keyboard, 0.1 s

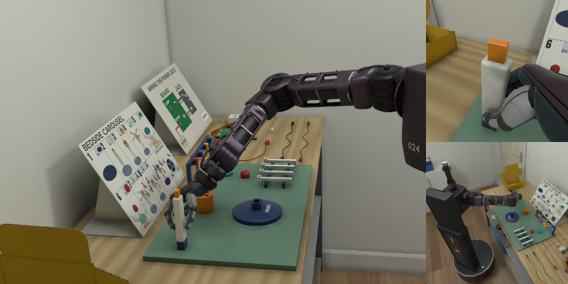R -128 650 1228, -13 82 -56, -97 0 22, 23, tips 13 21 104, 20 57 105, 5 55 106, -8 34 55, -18 33 50. Base. Camera 730, -2 34 94, 100 7 0

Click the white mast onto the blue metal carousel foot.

> x9 thumb 0 1 0 index 0 -2 0 middle 0 -2 0
